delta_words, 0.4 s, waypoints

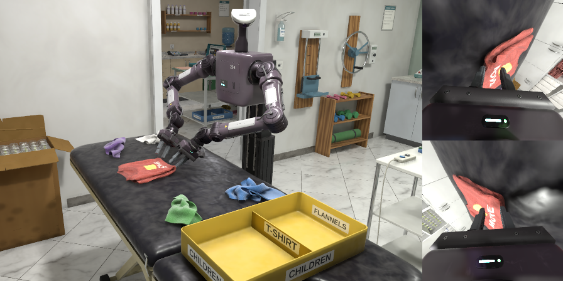R -255 688 1880, -35 69 -63, 62 68 40, 34. L -170 689 1748, -72 69 -5, -62 -68 -40, 34. Base. Camera 1576, 0 31 95, 100 -2 0

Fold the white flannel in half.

R right 33 up 45 away 49 tipnear 4 cw 9 tipright 9 L right 54 up 46 away 14 tipaway 10 ccw 9 B500500500
